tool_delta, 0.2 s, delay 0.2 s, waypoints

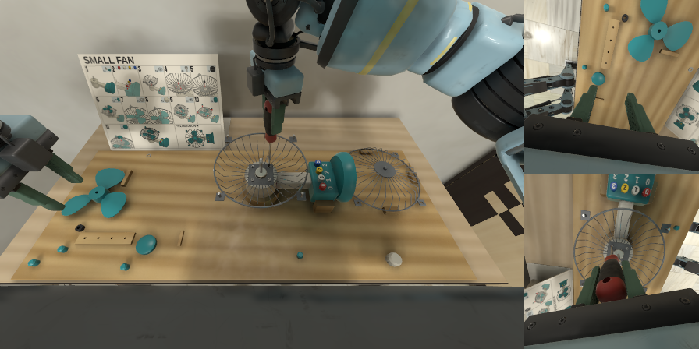R 21 259 320, 0 100 0, 37 0 -93, 32. L -352 287 168, 0 100 -1, 1 1 100, 46. Base. Head 0 55. Camera 514, 0 82 58, 100 0 0

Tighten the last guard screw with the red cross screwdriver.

R499502504499500609468 L500501501500499500500 B499500500
